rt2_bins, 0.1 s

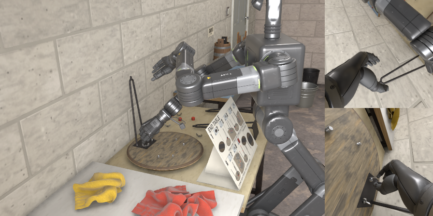R 551 -104 60, 45 -34 -83, 60 80 0, 7, tips 15 31 124, 15 63 125, 7 43 74, -10 40 66, -21 39 60. L 492 -157 373, 82 1 -57, 10 98 16, 81, tips 15 2 124, 21 -95 125, 4 -94 125, -12 -95 122, -28 -96 107. Base. Camera 381 1360 818, 5 -93 -37, -100 -4 -4

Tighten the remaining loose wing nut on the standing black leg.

0 128 128 125 128 128 126 236 128 128 128 128 128 128 128 128 128 128 128 128 128 128 128 128 128 128 128 128 128 40 128 128 128 128 128 128 128 128 128 128 128 128 128 128 128 128 128 128
